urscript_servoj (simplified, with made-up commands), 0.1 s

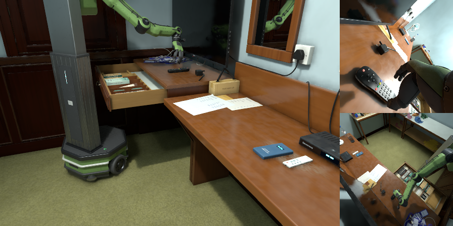R joints 26 37 50 -107 95, 365 -556 881, -24 18 -95, -60 -80 0, 59, tips 15 10 124, 24 84 126, 7 84 125, -10 40 66. Torso joints 817. Base. Camera -1193 -1402 1226, 80 46 -39, 50 -87 0
servoj([0.4504, 0.6517, 0.8808, -1.8617, 1.6598])
rq_move(97)
set_thumb([0.015, 0.010, 0.124])
set_index([0.024, 0.084, 0.126])
set_middle([0.007, 0.084, 0.125])
set_ring([-0.010, 0.040, 0.066])
set_torso([0.817])
set_base([0.000, 0.000, 0.0000])

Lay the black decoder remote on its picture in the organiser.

servoj([0.4493, 0.6521, 0.8826, -1.8624, 1.6601])
rq_move(96)
set_thumb([0.015, 0.009, 0.124])
set_index([0.024, 0.083, 0.126])
set_base([0.000, 0.000, -0.0002])
